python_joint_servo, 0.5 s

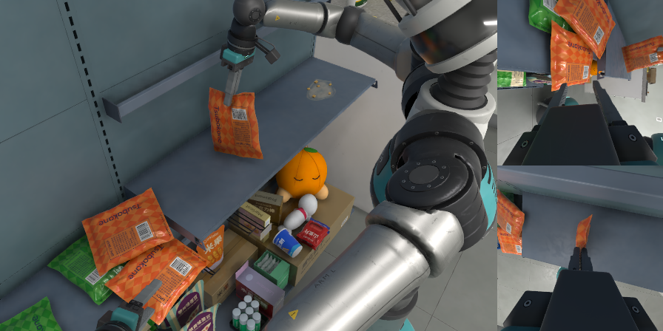R joints 78 52 -66 100 -98 94 -122, 459 -201 245, 18 11 -98, -20 -97 -15, 2. L joints 58 60 -85 58 150 -70 -30, 431 268 85, 12 -82 -56, -7 -57 82, 50. Torso joints 170. Camera 125 575 799, 25 -69 -68, -94 -35 1
right.servo_j([1.359, 0.908, -1.145, 1.748, -1.707, 1.641, -2.136])
right.gripper.move(0.002)
left.servo_j([1.015, 1.042, -1.491, 1.005, 2.618, -1.223, -0.525])
left.gripper.move(0.050)
torso.move(0.170)

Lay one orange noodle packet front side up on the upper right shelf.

right.servo_j([1.408, 1.045, -1.243, 1.783, -1.832, 1.860, -2.247])
right.gripper.move(0.001)
left.servo_j([0.870, 0.801, -1.242, 0.453, 2.538, -1.536, -0.738])
torso.move(0.172)
